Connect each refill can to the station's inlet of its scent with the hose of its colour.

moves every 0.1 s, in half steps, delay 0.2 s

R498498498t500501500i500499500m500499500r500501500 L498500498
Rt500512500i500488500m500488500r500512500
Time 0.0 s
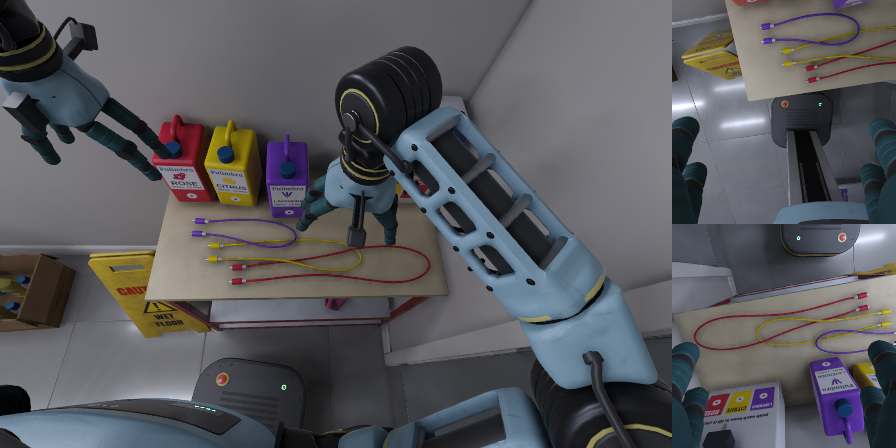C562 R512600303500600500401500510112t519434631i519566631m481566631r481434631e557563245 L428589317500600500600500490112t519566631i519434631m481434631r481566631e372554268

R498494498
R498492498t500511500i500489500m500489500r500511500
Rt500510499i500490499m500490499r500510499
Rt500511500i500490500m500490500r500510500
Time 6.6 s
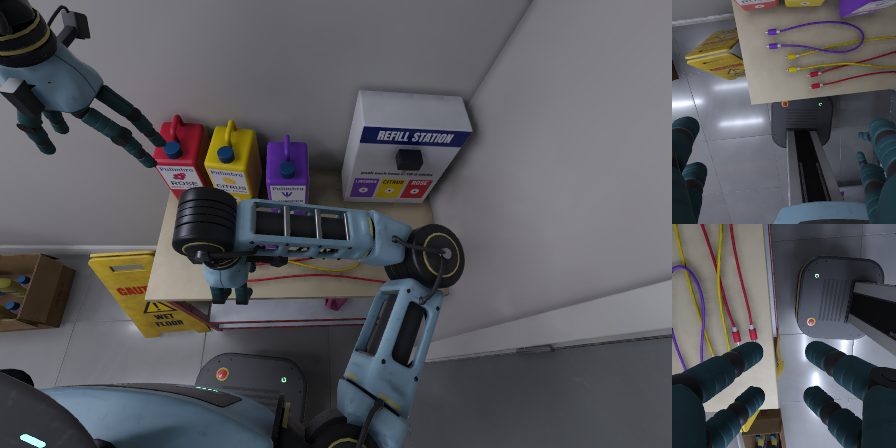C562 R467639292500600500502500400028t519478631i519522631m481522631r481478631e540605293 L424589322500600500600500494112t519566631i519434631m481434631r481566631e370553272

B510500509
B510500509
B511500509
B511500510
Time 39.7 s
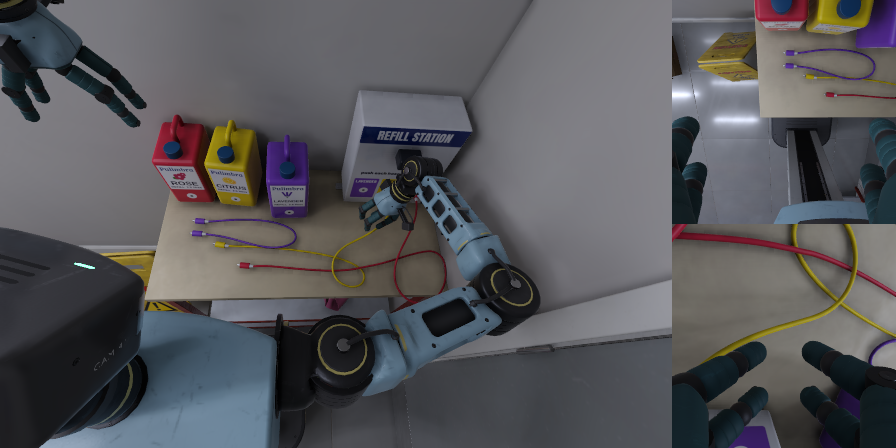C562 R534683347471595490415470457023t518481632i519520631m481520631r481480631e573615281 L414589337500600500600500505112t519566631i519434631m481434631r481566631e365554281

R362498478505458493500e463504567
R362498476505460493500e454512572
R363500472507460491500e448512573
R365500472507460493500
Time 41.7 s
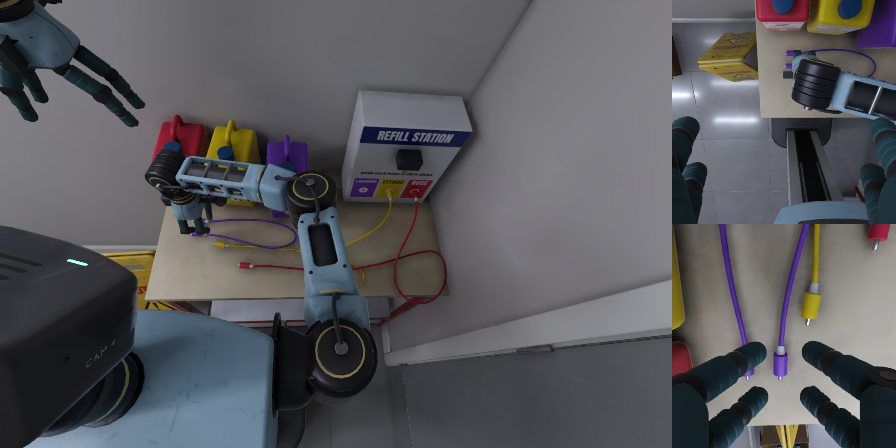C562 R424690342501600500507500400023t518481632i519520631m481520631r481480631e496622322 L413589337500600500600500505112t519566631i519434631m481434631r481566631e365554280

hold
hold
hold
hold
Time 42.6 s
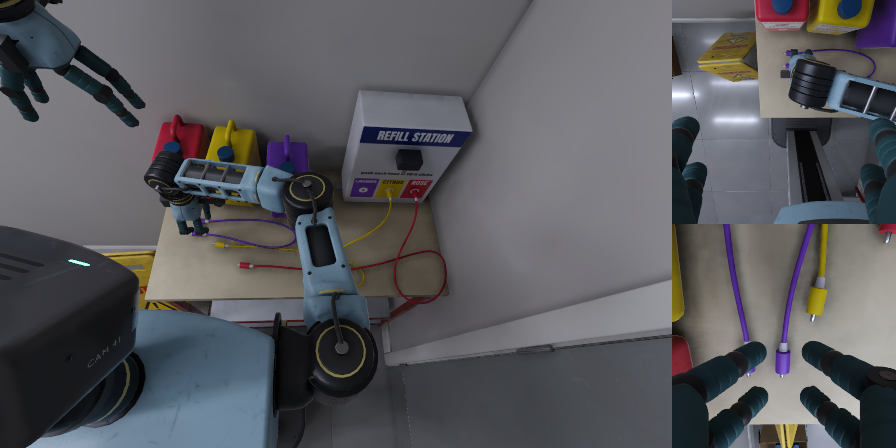C562 R424690342500600500507500400023t518481632i519520631m481520631r481480631e497622322 L413589337500600500600500505112t519566631i519434631m481434631r481566631e365554280

R502522498
R502546500500498500500
R502566500
R500568500500496500500
R500562500
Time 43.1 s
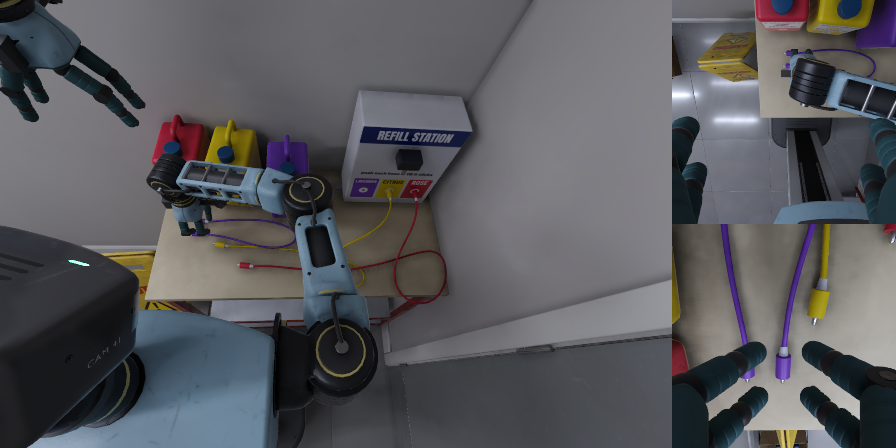C562 R424695342500600500507500400023t518481632i519520631m481520631r481480631e496625321 L413589337500600500600500505112t519566631i519434631m481434631r481566631e365554280

R502552498
R502540498
R502530498
R502518498
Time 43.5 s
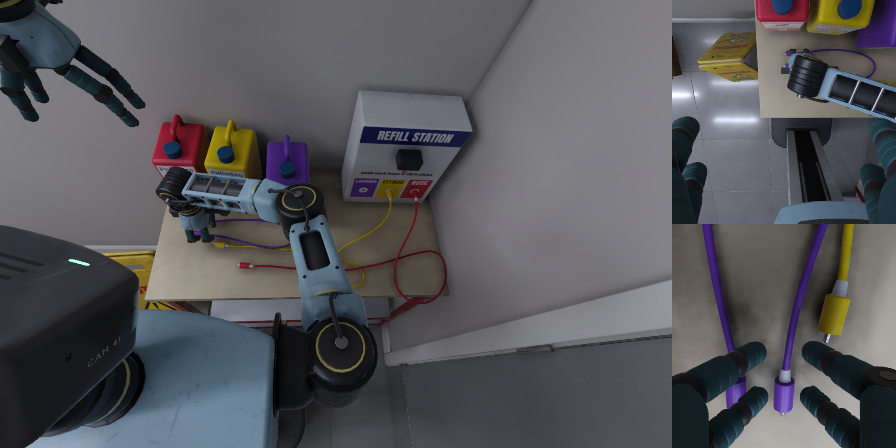C562 R424706342500600499509499400023t518481632i519520631m481520631r481480631e494630319 L413589337500600500600500505112t519566631i519434631m481434631r481566631e365554280

Rt500505500i500494500m500495500r500505500
Ri500495500
Ri500495500m500495500
Rt500506500i500494500m500495500r500505500
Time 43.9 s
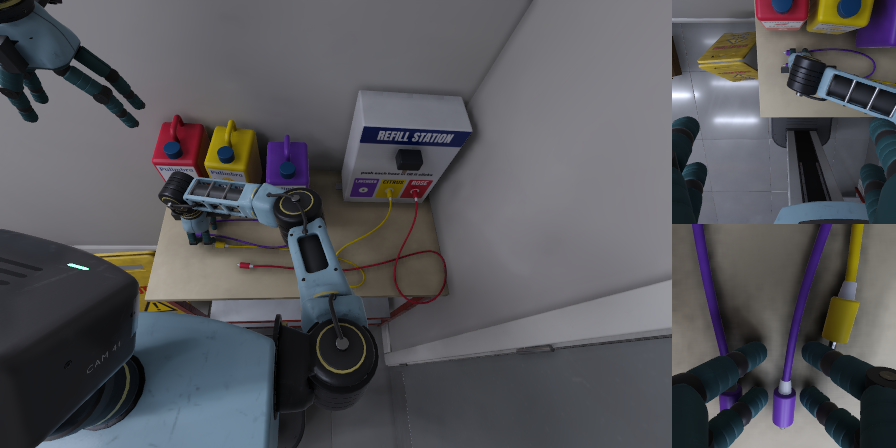C562 R424708342500600500509500400021t519482631i519519631m481518631r481482631e493630319 L413589336500600500600500505112t519566631i519434631m481434631r481566631e365554280

Rt500505500m500495500r500505500
Rt500505500i500495500m500499500r500502500
Rt500501500
Rt500513494i500480491m500479491r500521491
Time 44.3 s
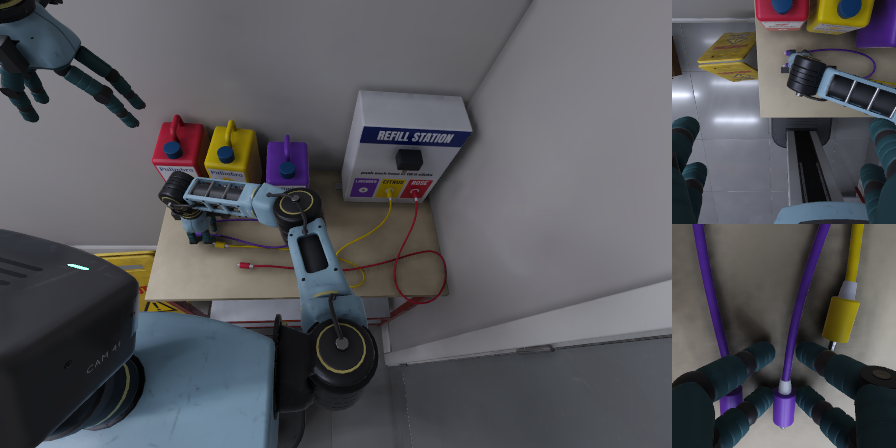C562 R424708342500600500509500400010t519488631i519515631m481516631r481485631e493630319 L413589337500600500600500505112t519566631i519434631m481434631r481566631e365554281

Rt500523486i500465477m500463477r500537477
Rt500526483i500462472m500459471r500541471
Rt500521488i500469480m500466479r500535479
Rt500521487i500468479m500466478r500535478
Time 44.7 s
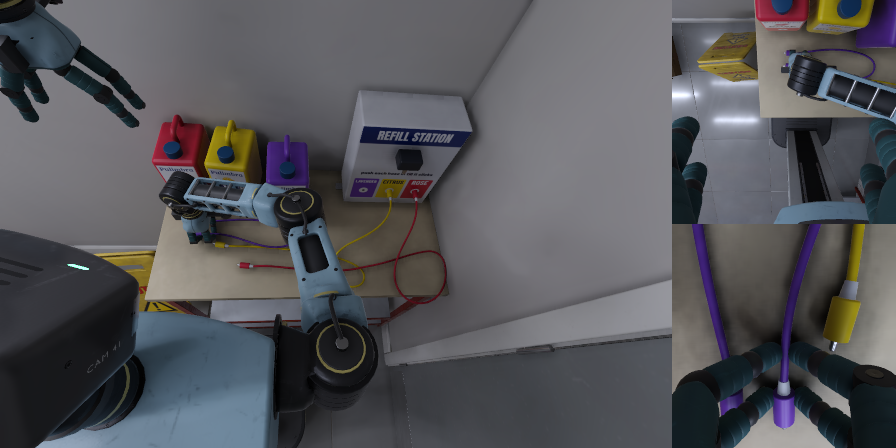C562 R424708343499600500509500400002t518492630i519510630m481513630r481486630e494631319 L413589337500600500600500505112t519566631i519434631m481434631r481566631e365554281

Ri500468478r500536477
Rm500465477
Rt500522487i500467478
Rt500523486i500466476m500464476r500538475
Rm500463475
hold
R502508498
R502496498
R503480496
R503458496
R502442498
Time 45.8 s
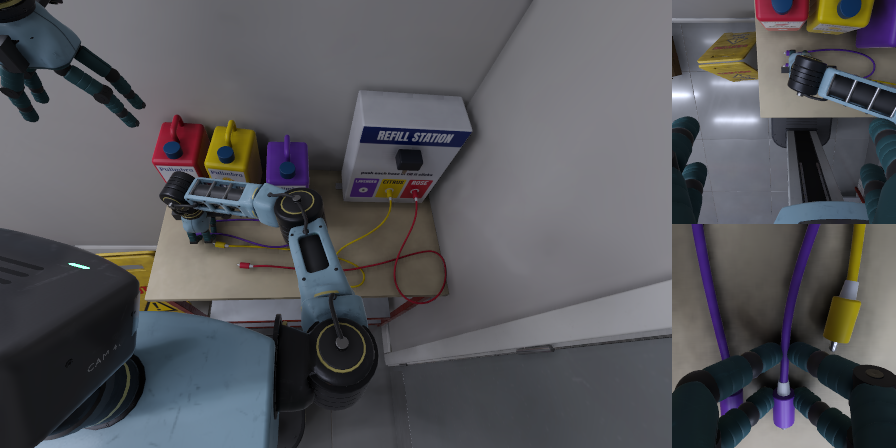C562 R424708342500600500509500400002t518492630i519510630m481513630r481487630e494630319 L413590337500600500600500505112t519566631i519434631m481434631r481566631e365554280

R503438496
R500444498m500464476r500537475
R502464498500500500500
hold
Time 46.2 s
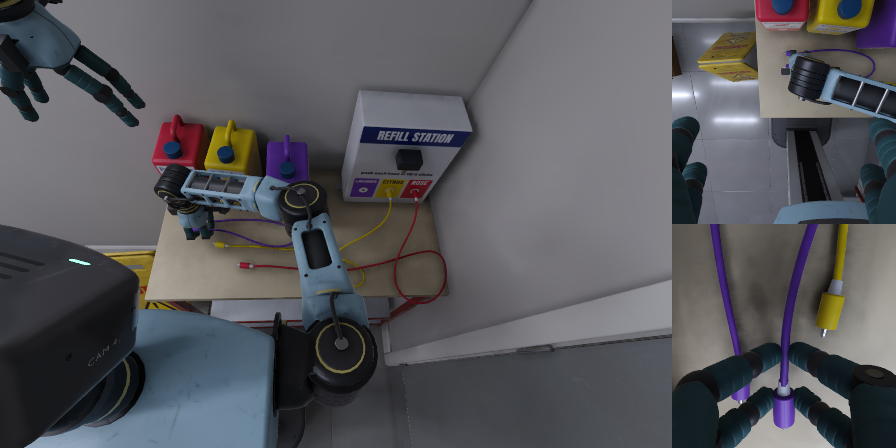C562 R424699342500600500509500400002t518492630i519510630m481513630r481487630e496625321 L413589337500600500600500505112t519566631i519434631m481434631r481566631e365554280

hold
hold
hold
R511474496500506500500
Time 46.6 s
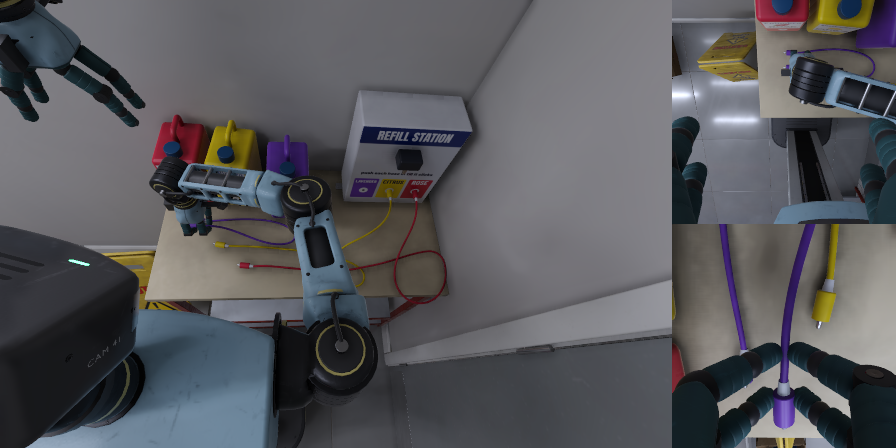C562 R424695343500600500508500400002t518492630i519510630m481513630r481487630e496624321 L413589337500600500600500505112t519566631i519434631m481434631r481566631e365554280

R527450494500514500500
R558430493500526500500
R584426491500536500500
R605432488500542500500
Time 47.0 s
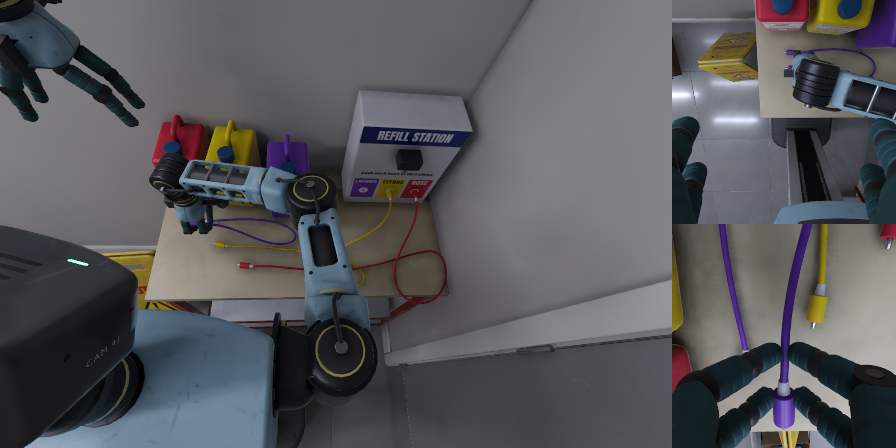C562 R428689342500600500501500400002t518492630i519510630m481513630r481487630e502621323 L413589337500600500600500505112t519566631i519434631m481434631r481566631e365554280

R615444488500546500500
R620456487498546500500
R622468487498546500500
R621478489498546500500
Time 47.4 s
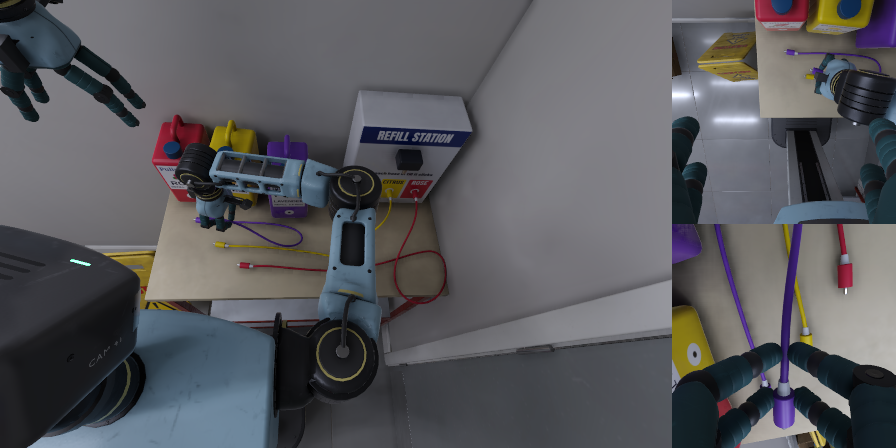C562 R447678340499600501475501403002t518492630i519510630m481513630r481487630e522616323 L413589337500600500600500505112t519566631i519434631m481434631r481566631e365554280

R619488493498546500500
R620494499498548500500
R619498503498548500500
R620498509500546498500
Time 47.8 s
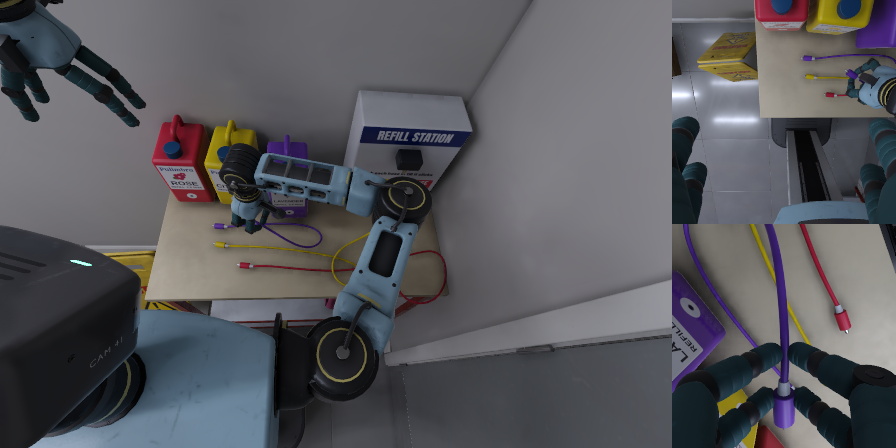C562 R468675339498600501449500414002t518492630i519510630m481513630r481487630e542615316 L413589337500600500600500505112t519566631i519434631m481434631r481566631e365554280

R619500515500546498500
R618500523500546498500
R617500529500546500500
R616502533500546500500e552490443
